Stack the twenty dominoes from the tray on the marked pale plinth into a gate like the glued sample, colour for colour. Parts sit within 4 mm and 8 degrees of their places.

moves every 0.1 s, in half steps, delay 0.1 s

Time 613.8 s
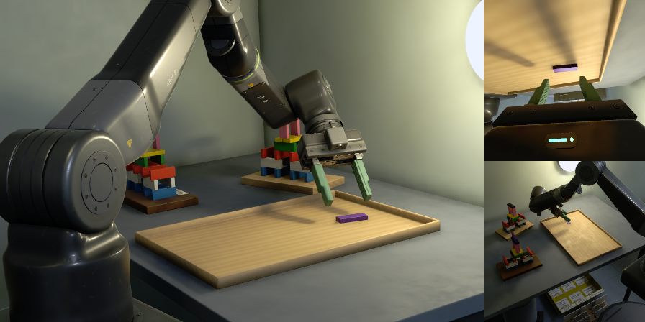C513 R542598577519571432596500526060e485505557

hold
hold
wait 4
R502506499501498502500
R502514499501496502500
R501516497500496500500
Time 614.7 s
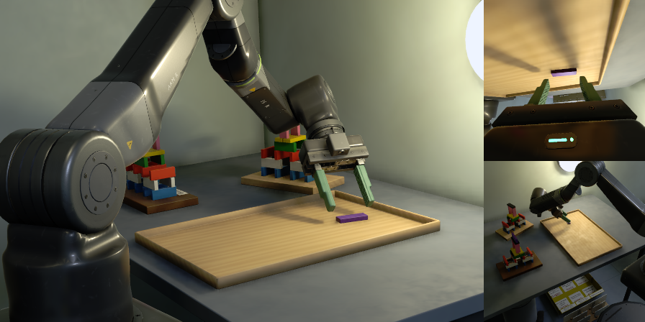C513 R543601577519571432596500527060e486506558

R499512498
R499508498500500500500
R499504498
hold
hold
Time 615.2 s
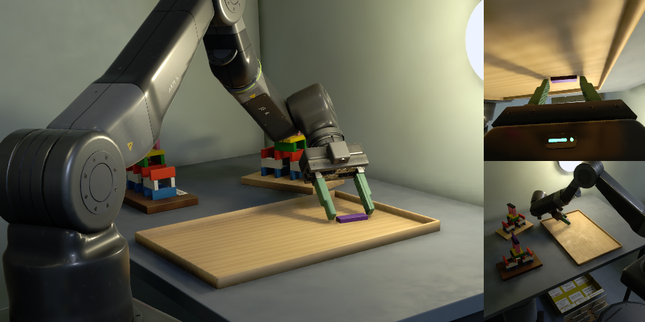C513 R543604577520571432596500529060e486508559

R501498497500500500486
hold
hold
hold
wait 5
R499488498500500500493
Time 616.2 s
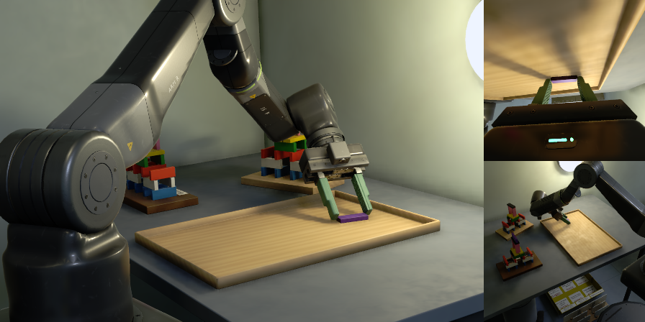C513 R543604577520571432596500529051e486508559

R499474498501500502504
R497458507506500506500
R496448515515502512500
R492440532527502523500
R488438547539502534500
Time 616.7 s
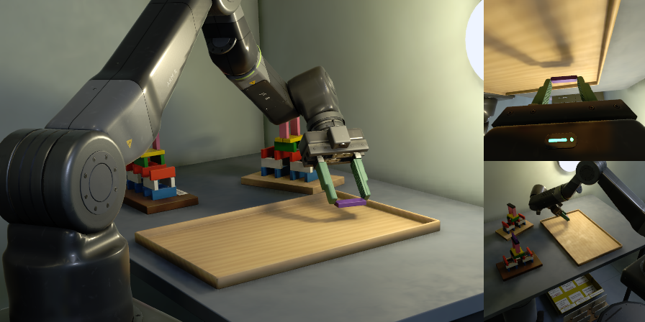C513 R542596579516575436596503528051e485502556

R484440556547500538500
R483446562550498539500
R482450567551498538500
R481454570552498535500
R480454575554496534500
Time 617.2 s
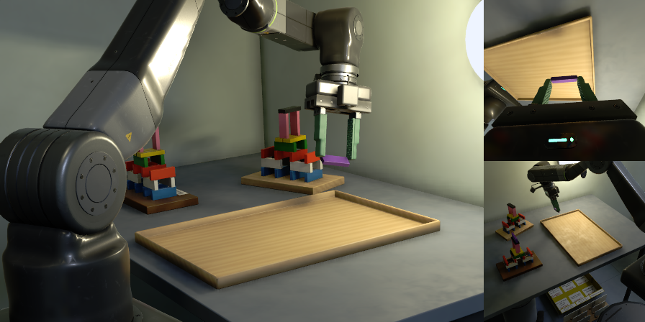C513 R538581595486595473591523535051e488493547

R477456582557492532500
R476456588558490529500
R475456593557490525500
R475458603556488520500
R472460610554486517500
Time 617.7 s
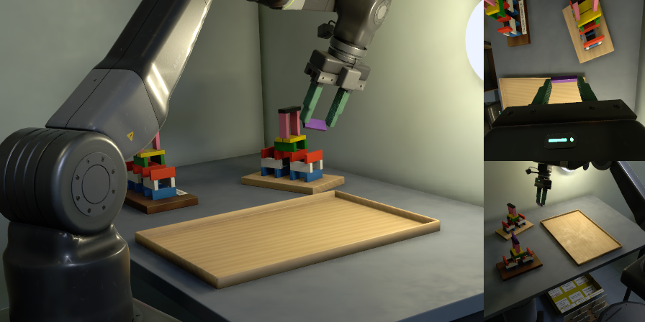C513 R531569619459589519580525555051e492492543

R470466614548484511500
R471472608543484503500
R476486590531486499500
R484498566519488497500
R490508535511494498500
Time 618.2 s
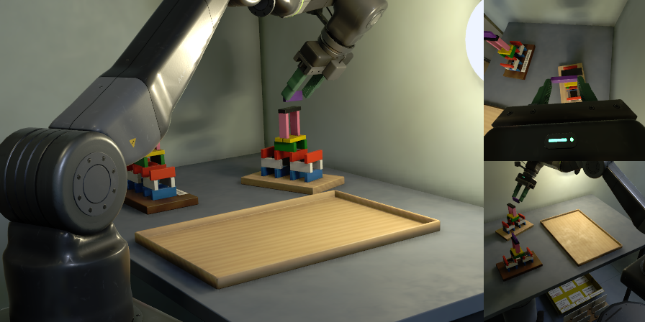C513 R524560648447572545568504573051e494502550

R495510511
R499506498502500499500
hold
hold
hold
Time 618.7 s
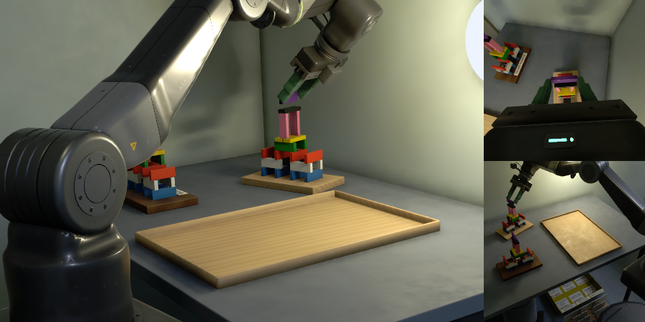C513 R523562653447571547566500575051e494506553

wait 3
R501502497
R501508497
R501508497
R499506496
R499504496
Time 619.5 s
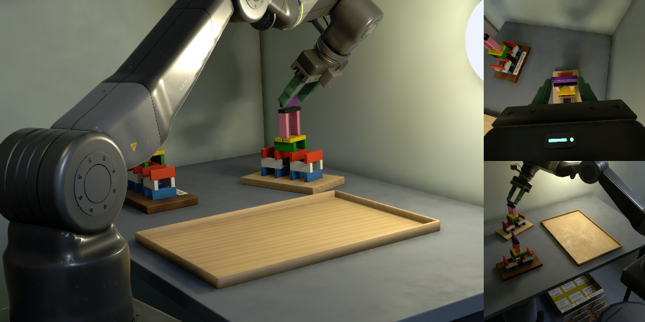C513 R523564653447571547566500575051e495507553

hold
hold
hold
R499498498500500500510
R499498498500500500509
hold
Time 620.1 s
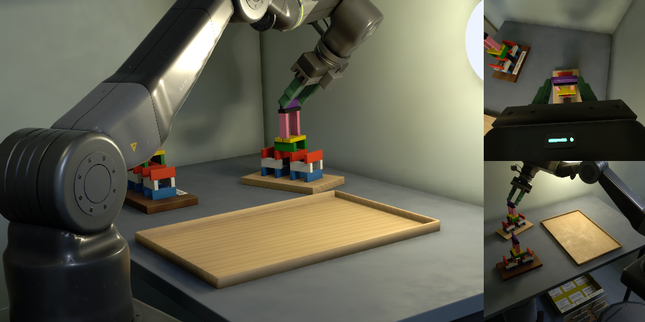C513 R523565653447571547566500575053e495507553

hold
R501488497
R501472497
R504466485498502501500
R511472466497506502500
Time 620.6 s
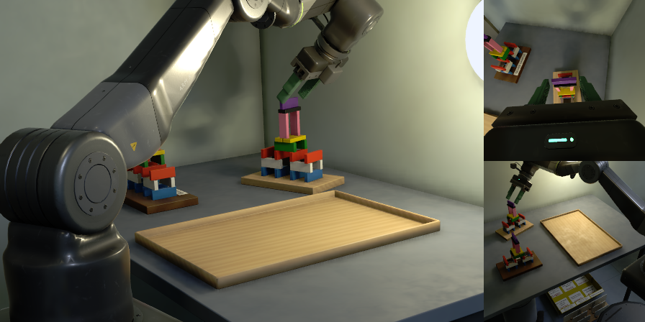C513 R523561652447571547566500575060e495506553

R523486444497514502500
R533502423497524502500
R538516413498530501500
R538522413502532499500
R532528429502528496500
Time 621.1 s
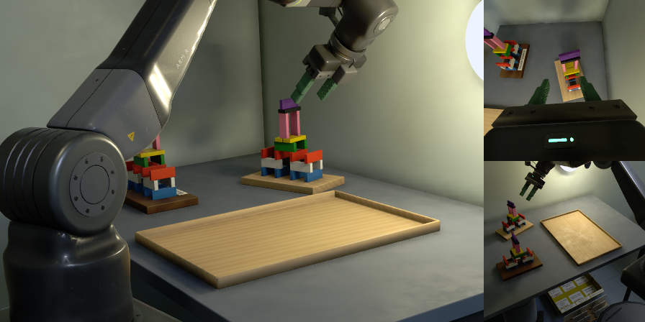C513 R531562635456571555580503560060e494491541

R522530450502522496500
R512528471501514497500
R506518487
R501506497500502500500
R499500498
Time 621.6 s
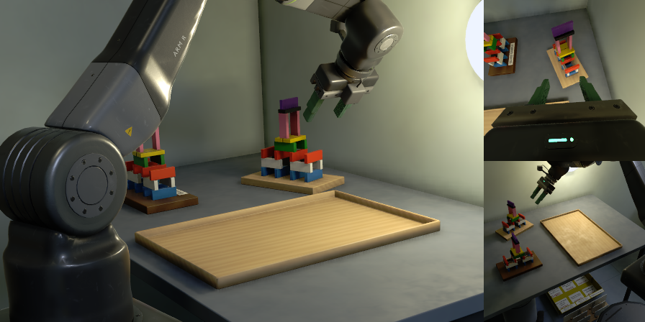C513 R536568625466571562588501548060e494483532

hold
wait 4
R497500499
hold
hold
hold
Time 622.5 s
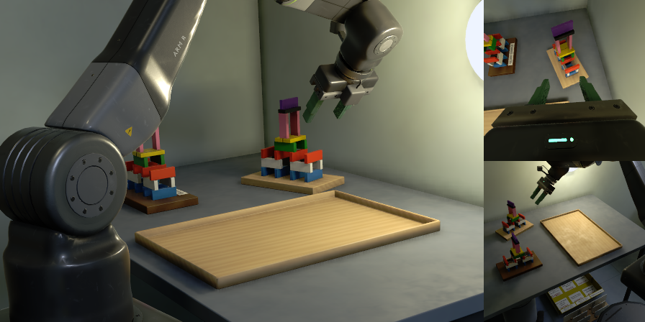C513 R536569625466571562588501548060e494483533

hold
hold
hold
hold
hold
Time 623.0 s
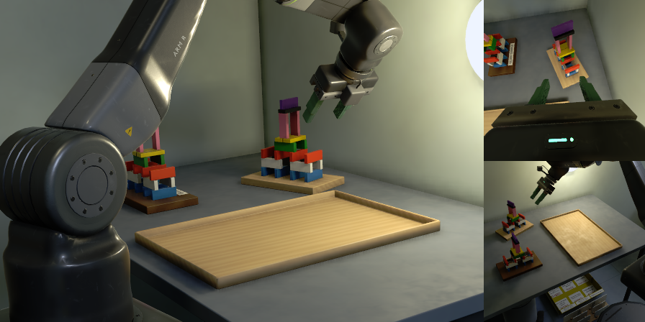C513 R536569625466571562588501548060e494483533

hold
hold
hold
hold
hold
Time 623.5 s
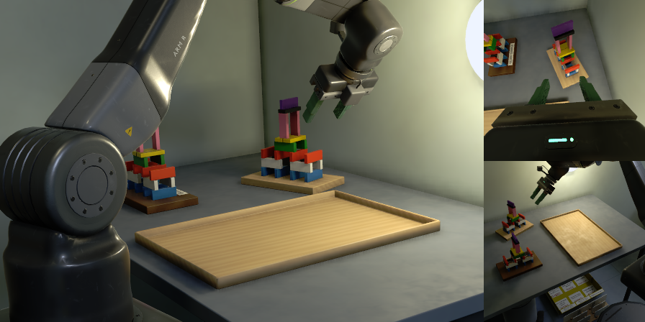C513 R536569625466571562588501548060e494483533

done
